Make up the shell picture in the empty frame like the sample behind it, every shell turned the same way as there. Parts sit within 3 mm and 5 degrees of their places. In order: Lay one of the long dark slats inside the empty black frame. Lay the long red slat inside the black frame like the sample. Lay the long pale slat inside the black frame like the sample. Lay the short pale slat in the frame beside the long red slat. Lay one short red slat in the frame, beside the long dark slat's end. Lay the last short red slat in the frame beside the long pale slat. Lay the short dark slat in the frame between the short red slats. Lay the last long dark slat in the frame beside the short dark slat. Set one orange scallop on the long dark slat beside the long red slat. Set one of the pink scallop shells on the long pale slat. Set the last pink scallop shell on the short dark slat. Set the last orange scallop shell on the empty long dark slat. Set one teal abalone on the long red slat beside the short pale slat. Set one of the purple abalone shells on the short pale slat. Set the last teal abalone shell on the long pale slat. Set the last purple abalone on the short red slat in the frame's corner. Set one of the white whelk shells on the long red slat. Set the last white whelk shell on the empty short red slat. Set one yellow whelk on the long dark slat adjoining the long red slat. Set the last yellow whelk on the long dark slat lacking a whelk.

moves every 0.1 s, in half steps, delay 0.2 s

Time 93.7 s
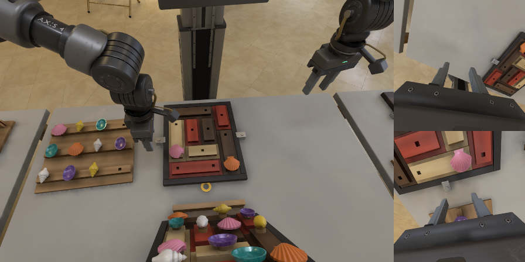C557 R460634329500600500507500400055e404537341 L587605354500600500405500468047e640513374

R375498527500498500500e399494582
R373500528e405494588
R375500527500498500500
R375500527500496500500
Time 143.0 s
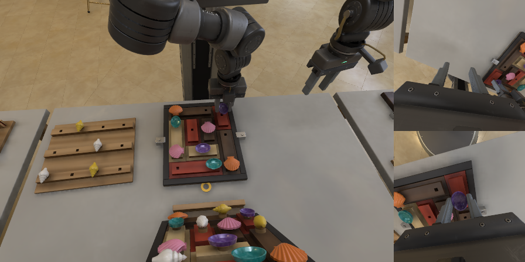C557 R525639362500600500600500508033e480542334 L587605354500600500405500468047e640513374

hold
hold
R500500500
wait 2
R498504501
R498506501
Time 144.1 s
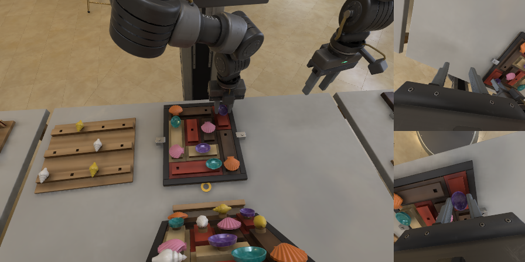C557 R525641362500600500600500509033e480543334 L587606354500600500405500468047e640513374

hold
hold
hold
R500506500
R500510500
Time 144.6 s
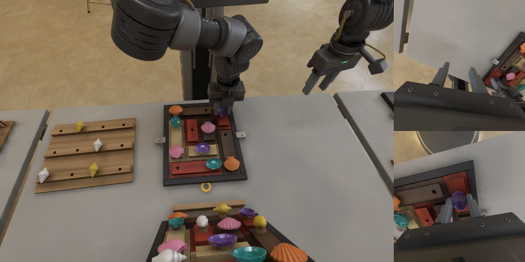C557 R525643362500600500600500509033e480545334 L587606354500600500405500468047e640513374

hold
R500502500500500500510
R500502500500500500506
hold
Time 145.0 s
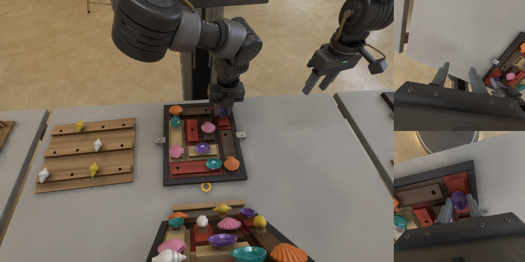C557 R525644362500600500600500509034e480546335 L587605354500600500405500468047e640513374

hold
hold
R499500503
R499498503
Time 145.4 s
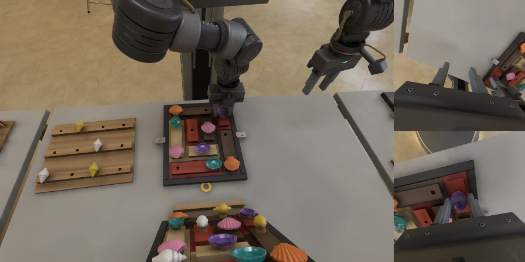C557 R525644362500600500600500509039e480546335 L587606354500600500405500468047e640513374

R500482500
R496466497
R473454488
R441452476500500500493
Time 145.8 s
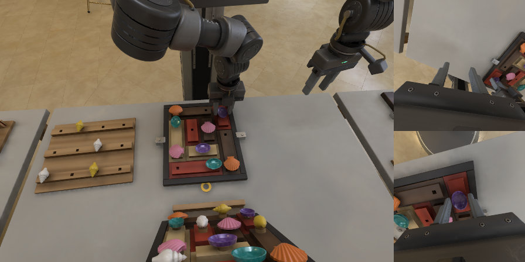C557 R525642362500600500600500509039e480545335 L587606354500600500405500468047e640513374

R409466462
R389486454e384476481
R380498450e374480488
R380500450
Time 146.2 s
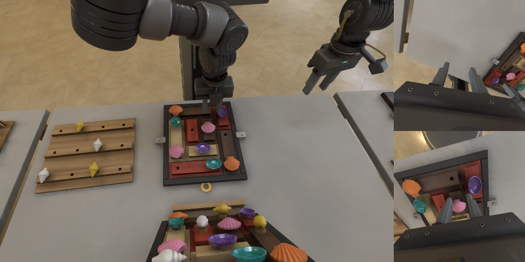C557 R512634356500600500600500509032e468537331 L588606354500600500405500468047e640513374

R382500449500498500500
R380498450
R380500450
R380500450e382486535
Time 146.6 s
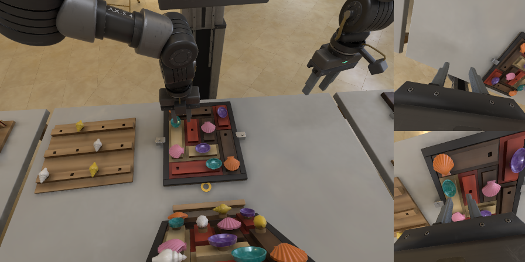C557 R484634344501600500600499510032e432534331 L588606354500600500405500468047e640513374

R380500450
R383498451498498501500
R380500450
R380500450
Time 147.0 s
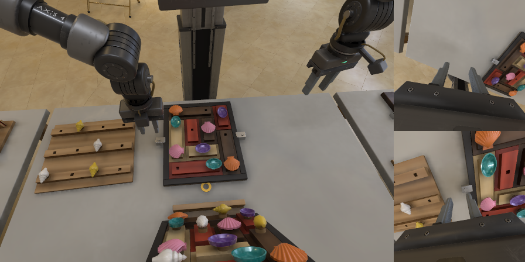C557 R459634334500600500599500510032e407531339 L587606354500600500405500468047e640513374

R382500449
R382500449500498500500e433506552
R382500449
R381500452
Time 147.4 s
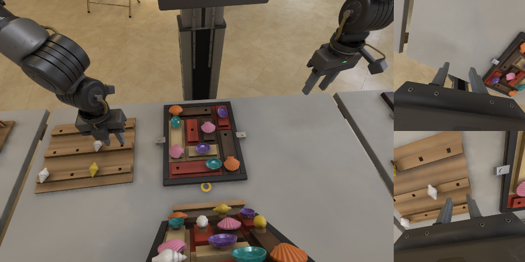C557 R434634323500600500599500511032e390531351 L587605354500600500405500468047e640513374

R379498449
R379500449
R383500451
R392502455499498503500
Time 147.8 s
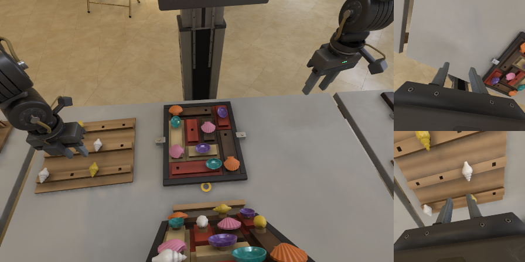C557 R409634312501600500599499512032e382532358 L587605354500600500405500468047e640513374

R412506462
R436510472
R466512485
R490514494500500500500
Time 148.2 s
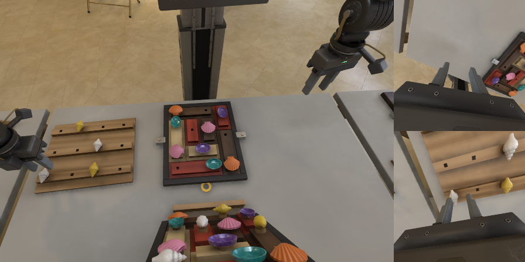C557 R391635305500600500599500512032e382533358 L587605354500600500405500468047e640513374

R502512499
R503510501
hold
R500502500
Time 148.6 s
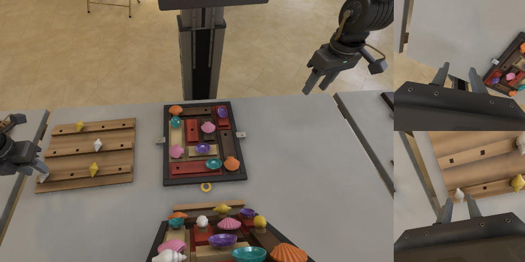C557 R388637304500600500599500513032e384535356 L587605354500600500405500468047e640513374

hold
hold
R500516500
R500532500
R500536500
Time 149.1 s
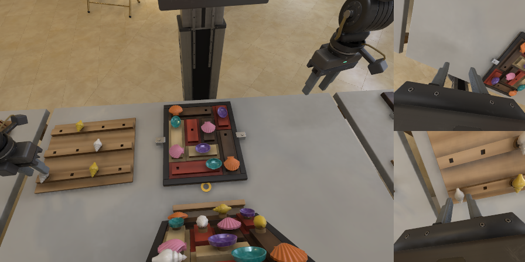C557 R388638303500600500599500512032e384536356 L587605354500600500405500468047e640513374

R502526499
R500514500
R500506500498500501487
hold
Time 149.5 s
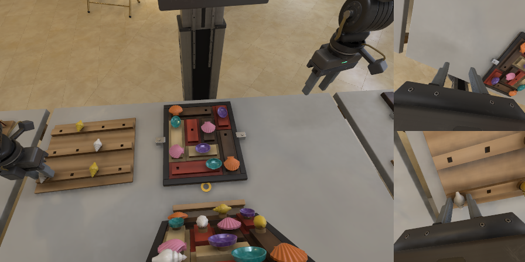C557 R388644303500600500599500512032e386540355 L587606354500600500405500468047e640513374

R501500502500500500500
hold
hold
R500492500
R500482500
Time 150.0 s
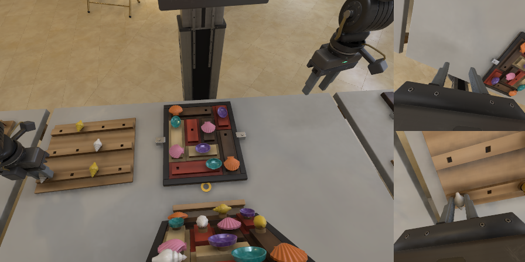C557 R388645303500600500599500512023e386540355 L587605354500600500405500468047e640513374

R503462501500496500500
R512446500500490500500
R548440503500476500500
R588448505500462500500
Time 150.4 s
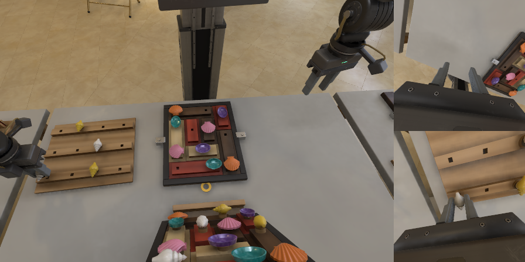C557 R389639303500600500599500514023e385538356 L587606354500600500405500468047e640513374

R617468508500452500500
R628486508502444499500
R630496507502440499500
R630500507502438499500
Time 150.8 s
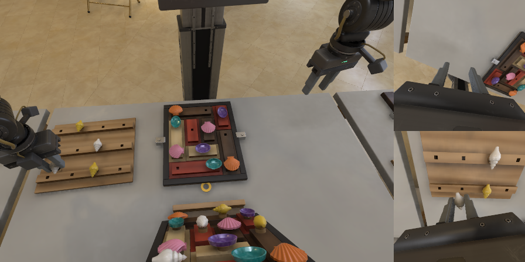C557 R411630305500600499588500547023e387531353 L587605354500600500405500468047e640513374

R631502509500436500500
R631500509500436500500e577492450
R633498508500436500500e586488449
R633498508500436500500
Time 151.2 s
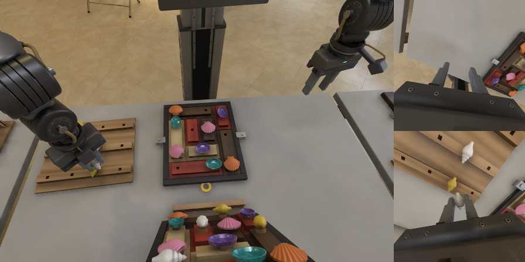C557 R435631307500600500563500578023e397530346 L587605354500600500405500468047e640513374

R633500508502438499500
R630502507502442499500
R628506508499448498500
R620514508499454498500
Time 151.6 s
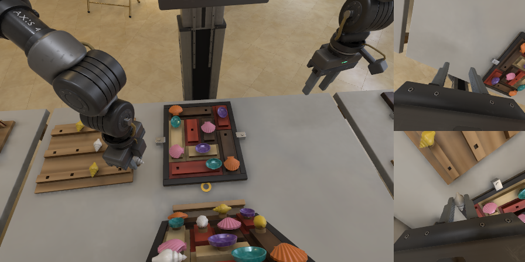C557 R466631308499600500517500599023e421528334 L587606354500600500405500468047e640513374

R591526506500470500500
R559534503500484500500
R526530501
R505522502
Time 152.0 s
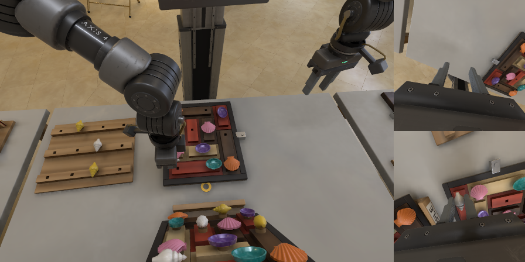C557 R485634310499600500494500600023e436531330 L588606354500600500405500468047e640513374

R497512499
R498508501
R500504500
hold
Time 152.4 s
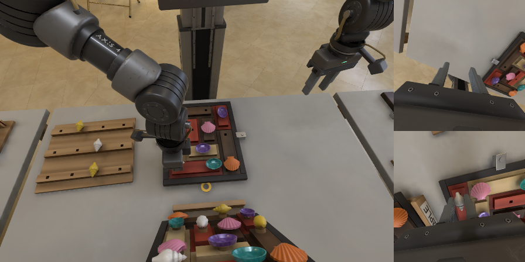C557 R487639310500600500493500600023e440535330 L587605354500600500405500468047e640513374

hold
R500500500
hold
hold
R500502500
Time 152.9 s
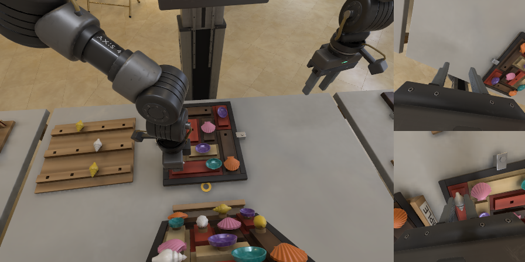C557 R487639310500600500493500600023e440535330 L587605354500600500405500468047e640513374

R500506500
R500508500
R500510500
R500510500
R500510500
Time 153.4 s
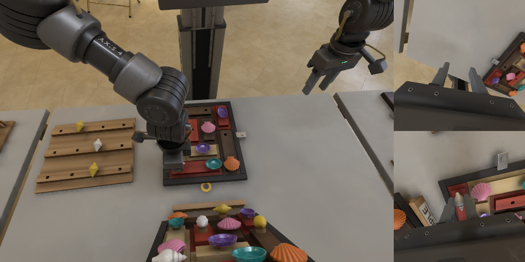C557 R487640310500600500493500600023e440536330 L587606354500600500405500468047e640513374

R500506500
hold
hold
R501506502
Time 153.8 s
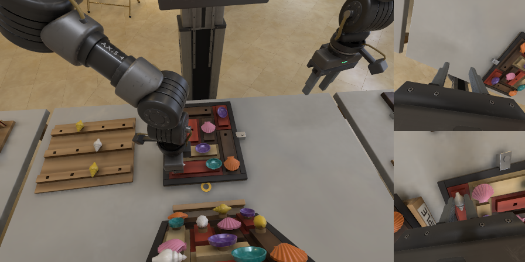C557 R487642310500600500493500600023e441537330 L587606354500600500405500468047e640513374

R500510500
R500508500
R500502500500500500510
R500502500500500500506
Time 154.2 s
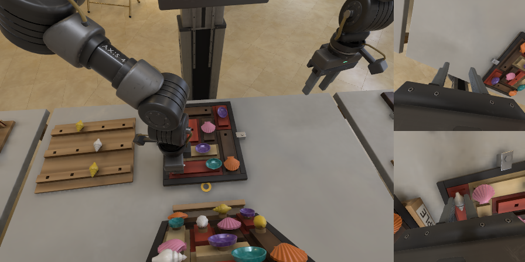C557 R487643310500600500493500600023e441538330 L587605354500600500405500468047e640513374

hold
hold
R500496500
R500482500
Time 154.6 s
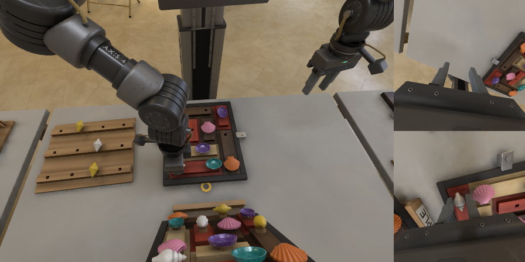C557 R487644310500600500493500600029e441538330 L587606354500600500405500468047e640513374

R495464503500504500500
R469454510500520500500e461464504
R437456519500540500503e428466511
R404470529500562500500e397478521
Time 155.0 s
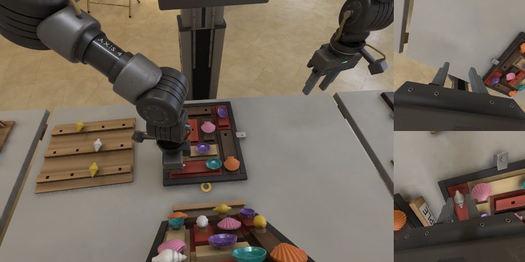C557 R486639310500600500495500600029e440536330 L587606354500600500405500468047e640513374

R383486534500578500500
R374496537500588500500
R376500537500592500500
R376502540500596500500
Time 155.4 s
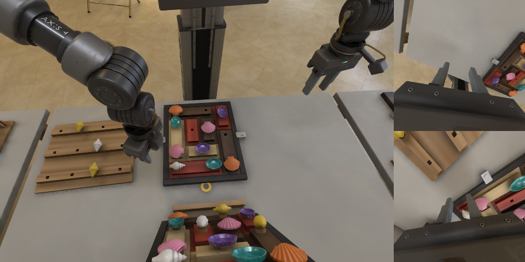C557 R462633317500600499549500587032e414532336 L587605354500600500405500468047e640513374

R377500539502592499500
R379502538502586499500e401500572 Le500498500
R386502534500574500500
R408506529501552502500
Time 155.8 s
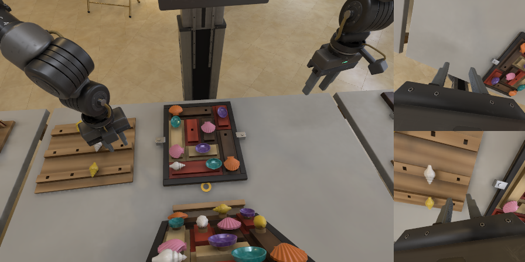C557 R436634325501600500592499539032e390533350 L587606354500600500405500468047e640513374

R434510521501532502500
R465514511
R488514502500504500500
R500512500
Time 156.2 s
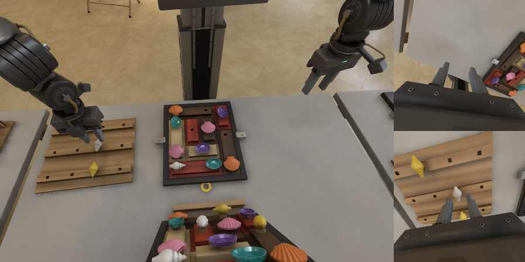C557 R422635329500600500599500513032e381534359 L587605354500600500405500468047e640513374

R502510499
R500506500
hold
hold
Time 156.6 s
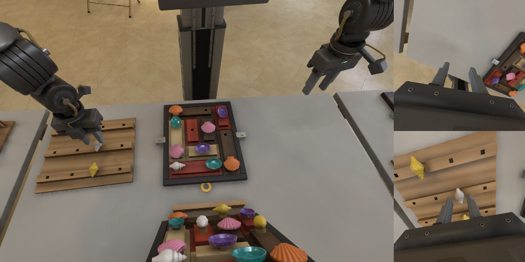C557 R421638329500600500599500512032e380535360 L587606354500600500405500468047e640513374

hold
R501516502
R501532502
R500534500
R499526498
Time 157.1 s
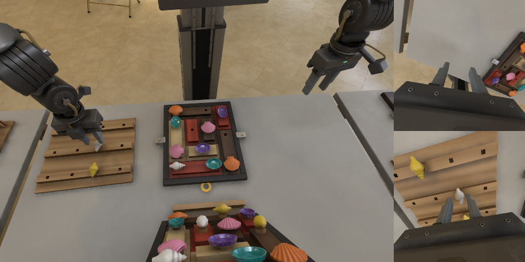C557 R421640329500600500599500512032e381537359 L587605354500600500405500468047e640513374

R500516500
R501508502500500500487
hold
hold
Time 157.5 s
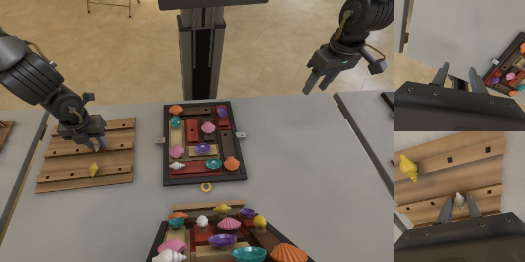C557 R421645329500600500599500512032e381539359 L587606354500600500405500468047e640513374

hold
R500498500
R500492500
R500482500
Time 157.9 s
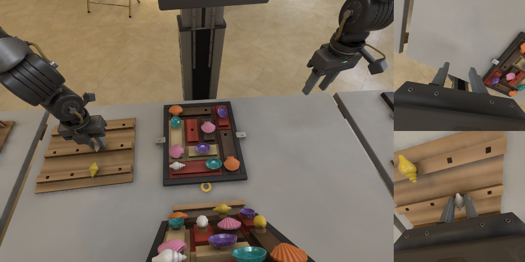C557 R421645329500600500599500512023e382540359 L587606354500600500405500468047e640513374

R502464499
R510448501
R542442509e511468487 Le500500500
R577446519500502500500e533470465 Le500500500
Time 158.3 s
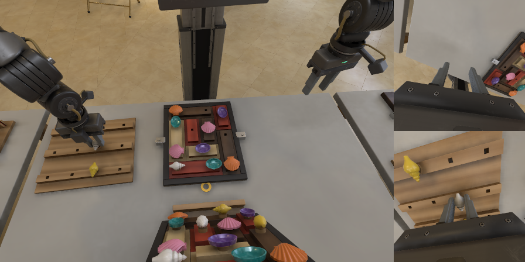C557 R422640329500600500599500512023e380536360 L587606354500600500405500468047e640513374

R605464523501502502500
R619484525501502502500
R622498525
R620500526500502500500e599506431
